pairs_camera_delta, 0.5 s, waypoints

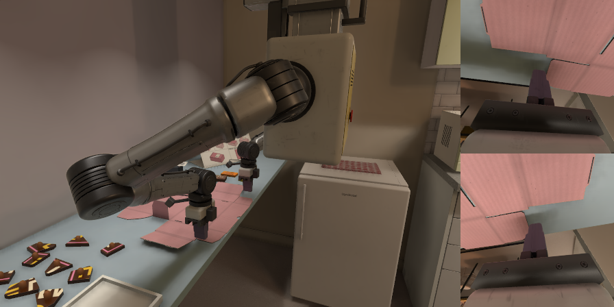R 78 155 1216, 0 97 26, 40 -24 88, 0. L -91 249 846, -1 97 23, 41 -20 89, 0. Base. Camera 1347, 0 -97 -24

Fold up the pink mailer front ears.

R: position x=-2 y=+26 z=+1 grip=+1 | L: position x=+0 y=+24 z=+9 rotation rx=+0.0 ry=+0.0 rz=+0.0
